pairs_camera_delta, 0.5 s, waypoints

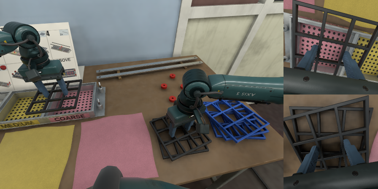R 136 126 493, 0 73 68, -92 27 -30, 56. L -320 -7 514, 1 73 68, -99 12 -12, 56. Base. Head -12 43. Camera 462, 0 -73 -68

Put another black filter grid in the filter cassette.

R: position x=-14 y=-42 z=-27 rotation rx=+0.1 ry=+1.0 rz=+0.9 grip=-10 | L: position x=+0 y=+0 z=+0 grip=-11 | base forward=+0 left=+0 turn_left=+0.0 | head pan=+0.1 tilt=+0.0
